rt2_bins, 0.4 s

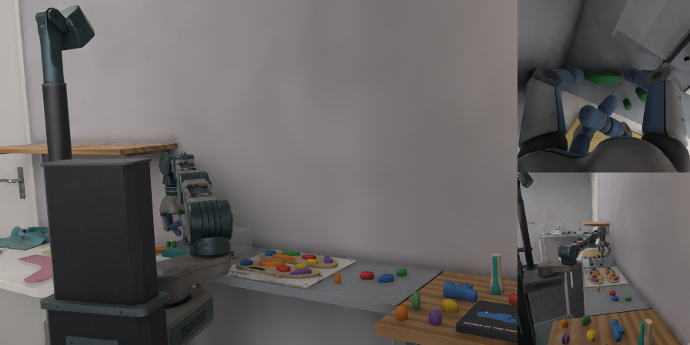R 648 253 21, 4 2 -100, -83 56 -2, 15, tips 0 -58 158, 58 0 158, 0 -23 98, 16 0 129. Base. Camera -1170 -703 464, 94 33 -11, 33 -94 -5

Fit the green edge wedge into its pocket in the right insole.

0 128 128 128 128 128 128 242 128 134 128 124 128 128 128 128 128 128 128 128 128 128 128
